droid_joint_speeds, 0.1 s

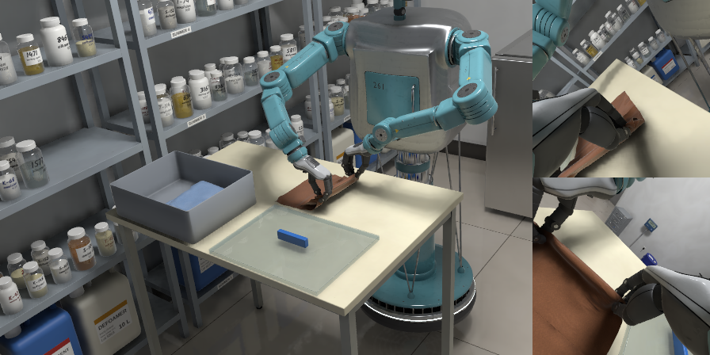R joints 78 20 -87 67 105 -54 -56, 528 -26 47, 0 1 -100, -3 100 1, 0, tips 18 45 121, 26 56 125, 5 52 123. L joints 87 29 -114 114 68 -23 0, 345 -17 44, 0 -13 -99, 1 99 -13, 0, tips 15 -42 122, 16 -57 125, 4 -55 124. Torso joints 300. Base. Camera 1858 994 953, -66 -61 -44, -63 76 -12

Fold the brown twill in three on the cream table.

[0.12, -0.19, -0.26, -0.13, -0.07, 0.05, 0.22, 1.00, 0.000, 0.000, 0.000, 0.000, 0.000, 0.000, 0.000, 0.000, 0.000, -0.08, 0.13, -0.10, -0.03, 0.05, 0.31, -0.25, 1.00, 0.000, 0.000, 0.000, 0.000, 0.000, 0.000, 0.000, 0.000, 0.000, -0.012, 0.000, 0.000, 0.00]
